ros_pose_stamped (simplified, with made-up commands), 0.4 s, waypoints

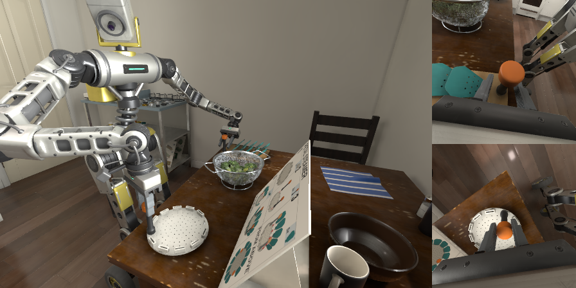R 404 -272 111, -1 1 -100, -97 23 1, 30. L 308 390 52, 0 -78 -62, -100 0 0, 45. Base. Camera 796 -573 484, -46 81 -37, 87 49 1
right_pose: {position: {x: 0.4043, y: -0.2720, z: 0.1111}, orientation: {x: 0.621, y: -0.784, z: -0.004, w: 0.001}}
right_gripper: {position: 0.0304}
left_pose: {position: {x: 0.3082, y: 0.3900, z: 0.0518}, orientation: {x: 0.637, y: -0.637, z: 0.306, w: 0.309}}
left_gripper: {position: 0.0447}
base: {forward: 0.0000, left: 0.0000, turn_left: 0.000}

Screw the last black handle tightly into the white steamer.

right_pose: {position: {x: 0.4049, y: -0.2722, z: 0.1111}, orientation: {x: 0.622, y: -0.783, z: -0.004, w: 0.001}}
right_gripper: {position: 0.0584}
left_pose: {position: {x: 0.3082, y: 0.3900, z: 0.0518}, orientation: {x: 0.640, y: -0.634, z: 0.306, w: 0.307}}
left_gripper: {position: 0.0000}
base: {forward: -0.0001, left: 0.0000, turn_left: -0.001}
